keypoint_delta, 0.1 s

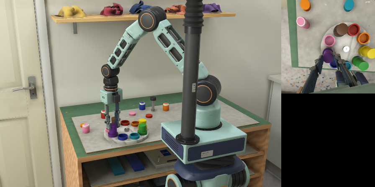R -143 654 1473, 0 100 1, 77 -1 64, 39. Base. Camera 1607, 0 32 95, 100 0 0

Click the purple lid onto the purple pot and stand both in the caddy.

R500511500510500509490500491 B500500500
